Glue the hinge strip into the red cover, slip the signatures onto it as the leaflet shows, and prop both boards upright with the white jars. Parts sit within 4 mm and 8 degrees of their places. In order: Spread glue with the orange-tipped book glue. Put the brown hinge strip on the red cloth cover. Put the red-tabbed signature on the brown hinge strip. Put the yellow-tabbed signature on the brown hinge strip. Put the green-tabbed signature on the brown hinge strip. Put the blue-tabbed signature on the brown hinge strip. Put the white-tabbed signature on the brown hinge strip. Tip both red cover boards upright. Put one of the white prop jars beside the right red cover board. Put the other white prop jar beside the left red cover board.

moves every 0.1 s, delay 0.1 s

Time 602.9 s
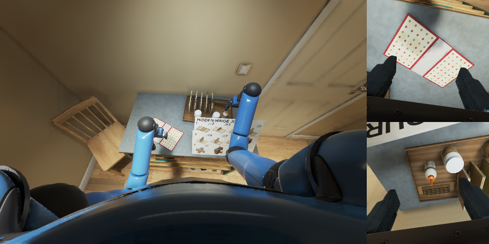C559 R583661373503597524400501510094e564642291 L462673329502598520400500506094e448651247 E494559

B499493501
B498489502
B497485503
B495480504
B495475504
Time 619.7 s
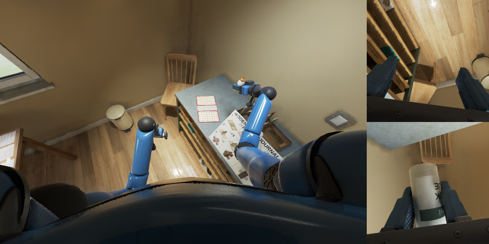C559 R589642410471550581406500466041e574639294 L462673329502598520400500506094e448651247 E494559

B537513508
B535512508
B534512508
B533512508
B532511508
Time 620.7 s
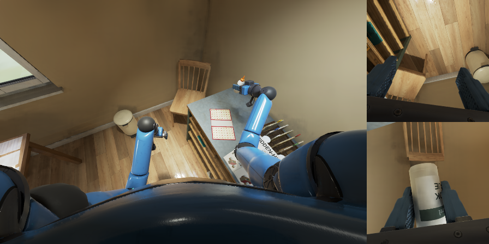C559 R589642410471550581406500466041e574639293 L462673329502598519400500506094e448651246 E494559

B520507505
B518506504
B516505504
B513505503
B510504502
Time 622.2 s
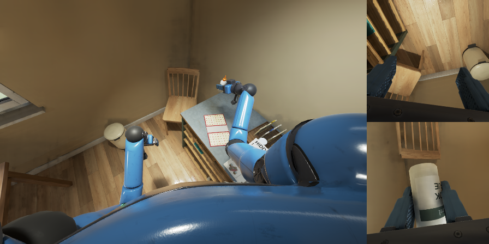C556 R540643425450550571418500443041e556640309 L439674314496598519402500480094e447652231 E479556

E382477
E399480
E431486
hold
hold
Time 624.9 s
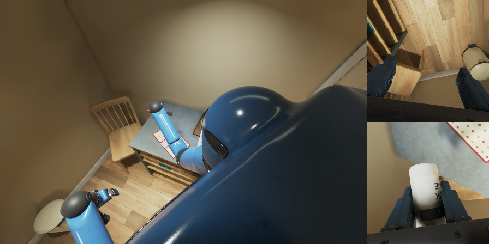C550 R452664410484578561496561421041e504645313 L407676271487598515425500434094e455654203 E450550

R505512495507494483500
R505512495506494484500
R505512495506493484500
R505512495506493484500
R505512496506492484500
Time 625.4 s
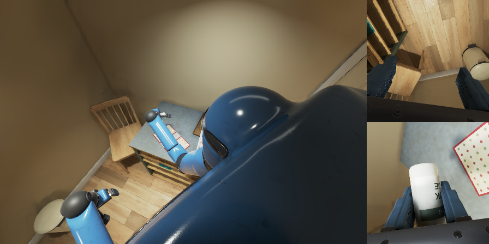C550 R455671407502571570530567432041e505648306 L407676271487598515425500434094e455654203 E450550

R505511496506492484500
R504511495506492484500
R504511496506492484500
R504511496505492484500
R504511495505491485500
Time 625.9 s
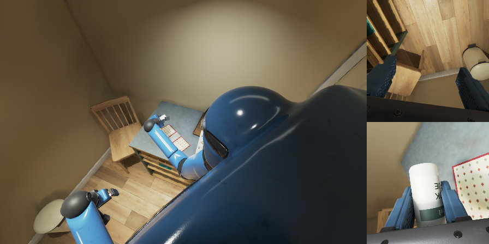C550 R458678405511560579559560446041e507650301 L407676271487598515425500434094e455654203 E450550

R503510495506491485500
R503510496506491485500
R503510496505490485500
R503510496505490485500
R503511496506490485500
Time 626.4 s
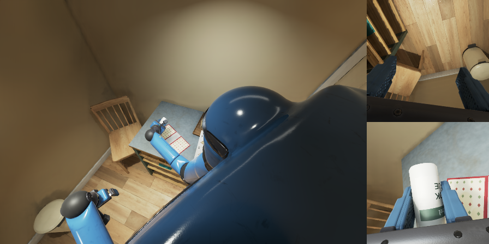C550 R459683403512549586581546463041e510651297 L407676271487598515425500434094e455654203 E450550

R502510496506490485500
R502511495505490485500
R501510496505490485500
R502510496505490485500
R502510495505490486500
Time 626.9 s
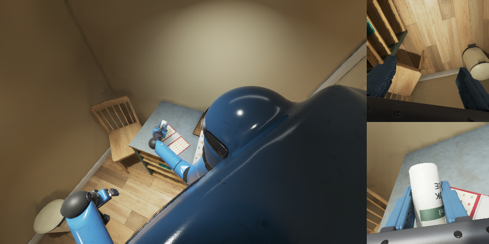C550 R460690401507537593596522484041e514652293 L407676271487598515425500434094e455654203 E450550

R502513495505490486500
R503525494504492489500
R504534493503495494500
R502524495
R500508498500499499500
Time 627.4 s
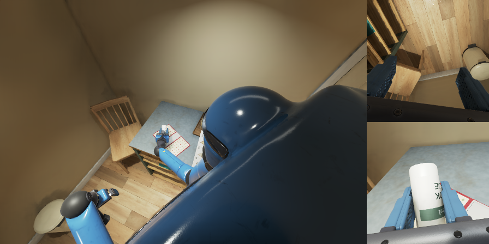C550 R462701398499528596600501501041e516653292 L407676271487598515425500434094e455654203 E450550

hold
hold
hold
hold
R501499500
hold
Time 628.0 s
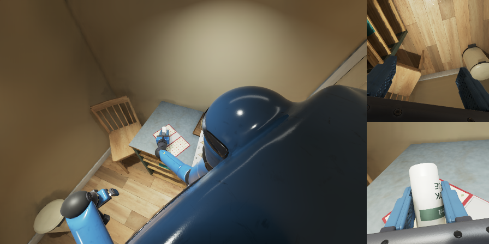C550 R462703398498528596600500502041e515652292 L407676271487598515425500434094e455654203 E450550

hold
hold
R498509499
R496519499
R498518500
R502512503
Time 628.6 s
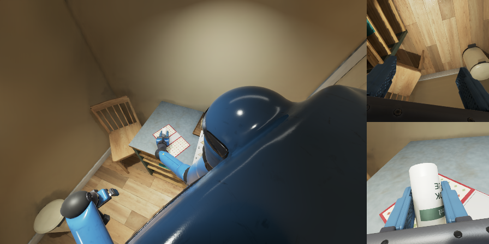C550 R461709397498528596600500502041e512652295 L407676271487598515425500434094e455654203 E450550

R507506506
R511501509
R513500509
R513500510
R512500510
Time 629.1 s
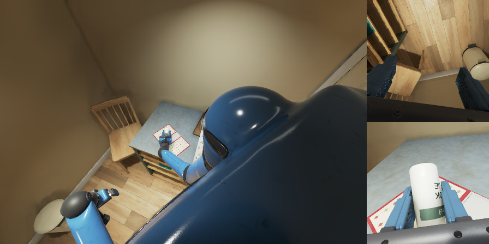C550 R466711402498528596600500502041e513652296 L407676271487598515425500434094e455654203 E450550

R511500510
R512499510
R512499510
R512499510
R512499510
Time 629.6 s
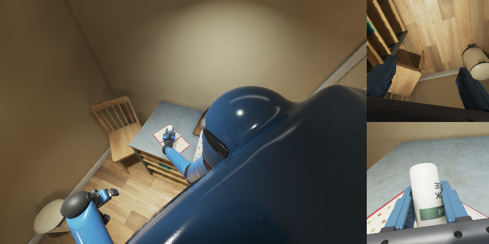C550 R473711408498528596600500502041e514651298 L407676271487598515425500434094e455654203 E450550

R512500510
R512500510
R512500510500501500500
R512499510
R511499510
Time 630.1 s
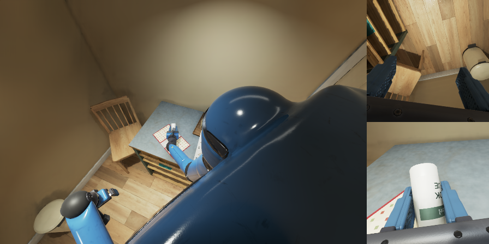C550 R479711413499528596600500501041e515651300 L407676271487598515425500434094e455654203 E450550

R511499510
R512499510
R512498509
R507491505
R502484502
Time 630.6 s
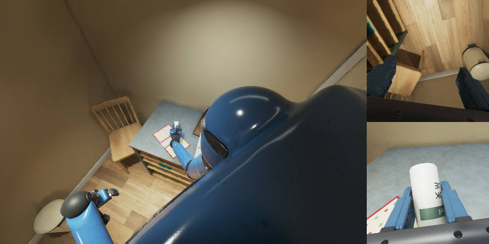C550 R485710419499528596600500501041e516651302 L407676271487598515425500434094e455654203 E450550

R500488500
hold
R500499499
hold
R499497499
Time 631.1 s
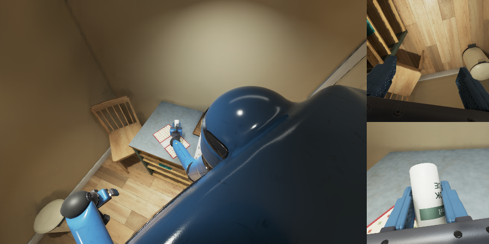C550 R485706419499528596600500501041e517651300 L407676271487598515425500434094e455654203 E450550

R495481496501501503500
R491466492502503507500
R490468491502506511500
R490478491503508515500
R490484492503509516500
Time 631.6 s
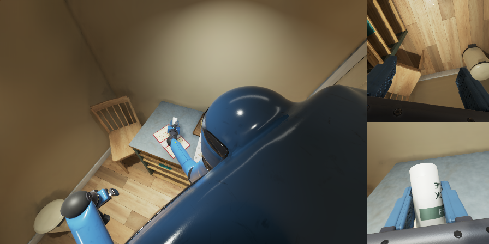C550 R481694415503525597598517493041e519653295 L407676271487598515425500434094e455654204 E450550

R490486492502508516500
R490487492502507516500
R490487492502508517500
R490486491501508517500
R489485490500507517500
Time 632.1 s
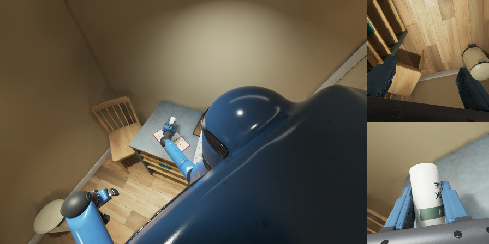C550 R475686410510525596586547479041e518653293 L407676271487598515425500434094e455654203 E450550

R488486490500506517500
R488487491500506517500
R489487491500507517500
R489487491499506517500
R488487491499506517500
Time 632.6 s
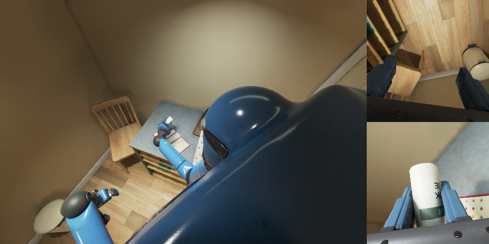C550 R469679405512530595563572469041e517653292 L407676271487598515425500434094e455654203 E450550

R488487490499506517500
R487486490498505518500
R487486490497504518500
R487487490497504517500
R487487490497504517500
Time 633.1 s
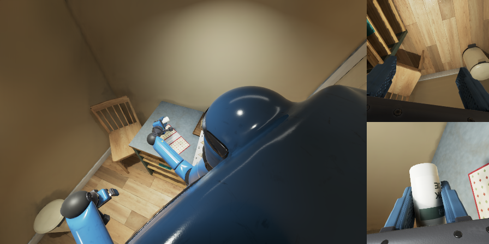C550 R462672399510538592532586461041e515652292 L407676271487598515425500434094e455654203 E450550

R486487490496504518500
R486487489496503518500
R486486489495502517500
R485486489495502517500
R484486488495502517500
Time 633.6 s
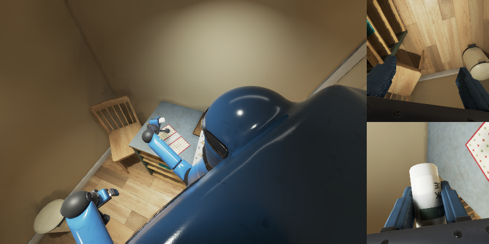C550 R454665393501548588499588452041e514652292 L407676271487598515425500434094e455654203 E450550

R484486488494501517500
R484486489493501517500
R484486489493500517500
R484486488493499517500
R484486487492499517500
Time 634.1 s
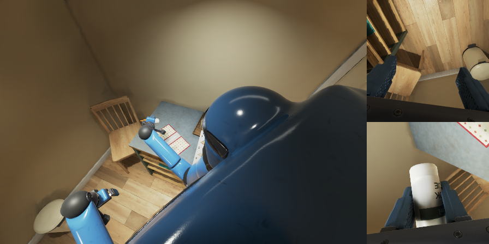C550 R446658387486556581474577442041e513652292 L407676271487598515425500434094e455654203 E450550

R483485488491499516500
R483485488491498516500
R483485487491497516500
R483485487491496515500
R483485487490495515500
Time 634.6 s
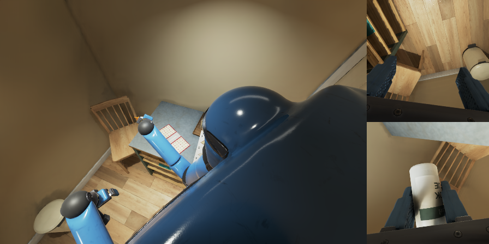C550 R436650380465562570456555429041e511652294 L407676271487598515425500434094e455654203 E450550

R482484487490495515500
R482484486490494514500
R483484486489493513500
R482483486489492513500
R482483485490491512500
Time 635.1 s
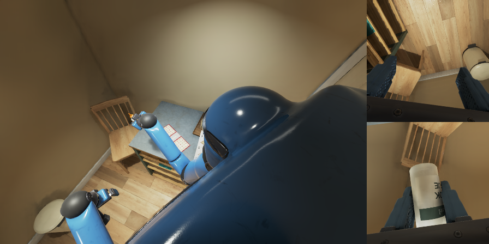C550 R426641372441562552454526415041e510651297 L407676271487598515425500434094e455654203 E450550

R483483485489490511500
R482482484489490511500
R478478481492492509500
R476475480495494506500
R484483487497496503500
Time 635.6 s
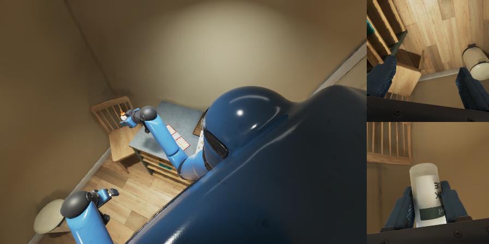C550 R414629361422556528466501406041e504648303 L407676271487598515425500434094e455654203 E450550

R494494495
hold
hold
hold
hold
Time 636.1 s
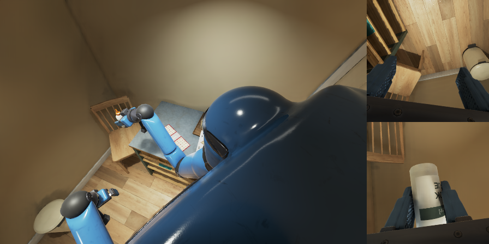C550 R412628360421556527468500405041e503648304 L407676271487598515425500434094e455654203 E450550

B499500500
B494498500
B488496500
B481494500
B475492499
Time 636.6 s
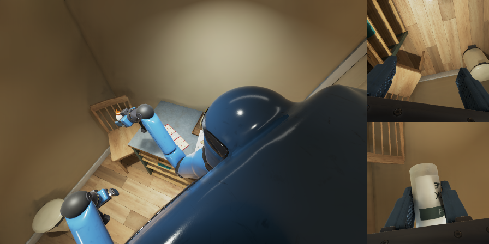C550 R413628360422556527468500405041e503648304 L408676271488598515425501434094e456653203 E450550

B468489499
B463488499
B458486499
B453485499
B449483499
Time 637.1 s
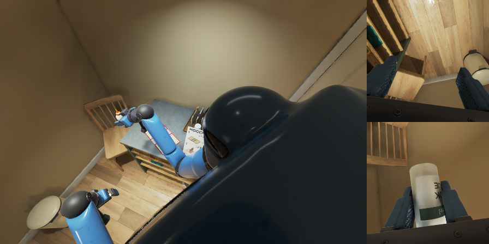C550 R413628360421556527468500405041e501648305 L408676271488598515425500434094e453654204 E450550

R502498499 B445482498
B442481498
B438480498
B436479499
B435479499
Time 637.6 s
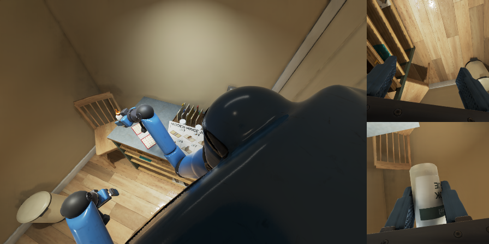C550 R412628360421556527468500405041e503648304 L407676271487598515425500434094e455654203 E450550

B434479498
B434479498
B435479498
B436479498
B436479498
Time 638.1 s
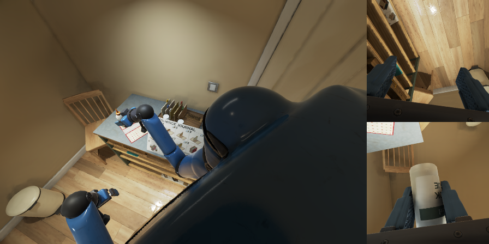C550 R412628360421556527468500405041e503648304 L407676271487598515425500434094e455654203 E450550

B439480499
B442481499
B446482499
B450484499
B454486499
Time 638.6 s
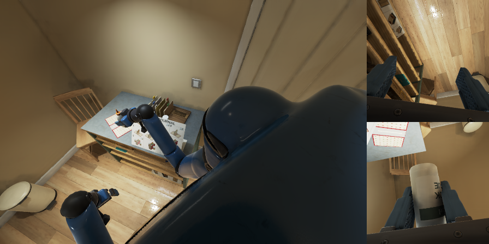C550 R412627360421555527468500405041e499648305 L407675271487598515425500434094e451654205 E450550

B459487498
B465488499
B471490499
B477493499
B483495500
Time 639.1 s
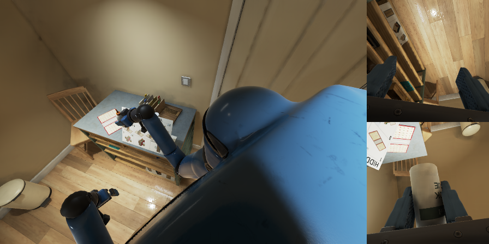C550 R412627360421555527468500405041e500648305 L407675271487598515425500434094e453654204 E450550

B489496500
B495497500
B500493500
B504483501
B508469503
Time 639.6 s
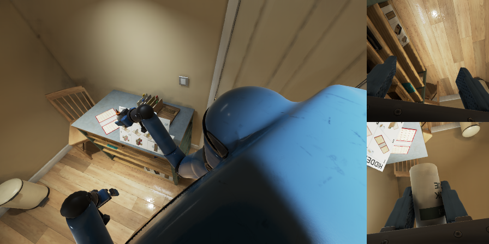C550 R413627361421556527468501405041e504648306 L408676272488598516425501434094e456654205 E450550

B510457503
B512449503
B513444504
B513443504
B512446504
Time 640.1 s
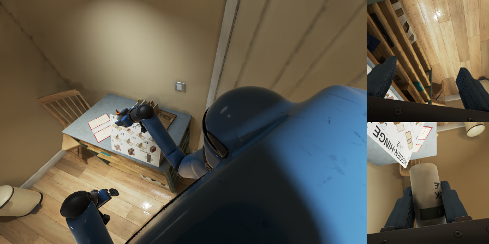C550 R412628360421556527468500405041e502648303 L407676271487598515425500434094e454653202 E450550

B511453504
B509462503
B506473502
B503486501
hold
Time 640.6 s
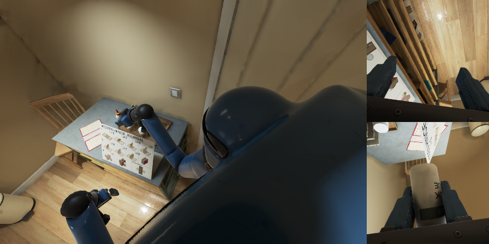C550 R412628360421556526468499405041e502648301 L407676271487598515425500434094e454653201 E450550

hold
B500499501
B501497501
B501496500
B501495500
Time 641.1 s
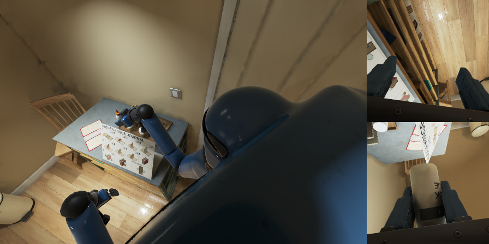C550 R413628360421556527468500405041e503648305 L408676272488598515425501434094e455654204 E450550

B501494500
B502494500
B502494501
B502493501
B501492500
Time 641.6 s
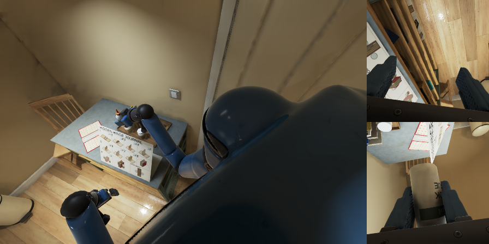C550 R412628360421556527468500405041e503648304 L407676271487598515425500434094e455654203 E450550

B502491500
B502491501
B502491501
B502490501
B502490501
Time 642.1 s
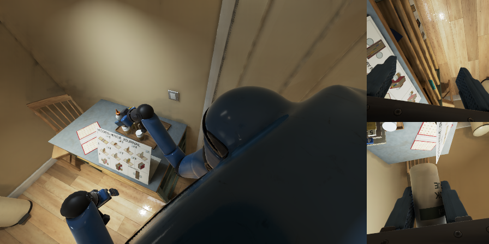C550 R412628360421556527468500405041e502648303 L407676271487598515425500434094e454653202 E450550

B502490501
B503490500
B503489500
B502490501
B502490501
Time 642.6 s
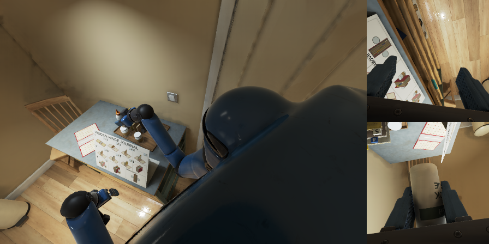C550 R412628360421556527468500405041e503648303 L407676271487598515425500434094e455654203 E450550

B502490501
B502490501
B502491501
B502492500
B502492500
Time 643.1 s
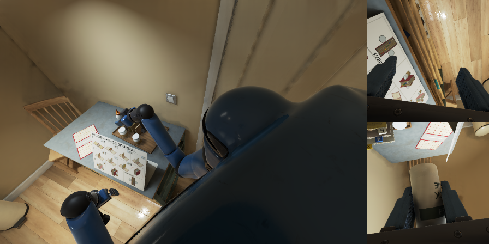C550 R412628360421556527468500405041e503648304 L407676271487598515425500434094e455654203 E450550

B502492501
B502493501
B501494500
B501494500
B501495501
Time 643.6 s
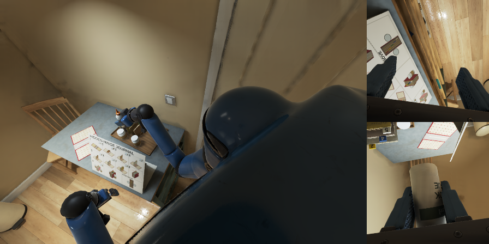C550 R412628360421556527468500405041e503648303 L407676271487598515425500434094e455654203 E450550

B501496501
B501497500
B501498500
B500498500
hold
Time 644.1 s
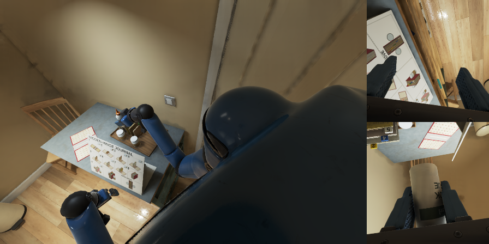C550 R412628360421556527468500405041e503648304 L407676271487598515425500434094e455654203 E450550

hold
hold
hold
hold
hold
hold
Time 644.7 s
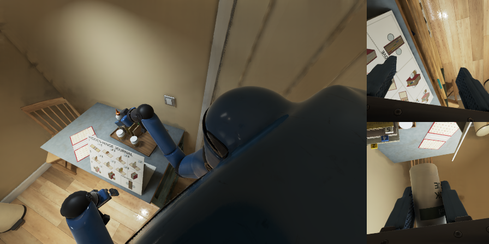C550 R412628360421556527468500405041e503648304 L407676271487598515425500434094e455654203 E450550

hold
hold
hold
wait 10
R503511505
R506524510
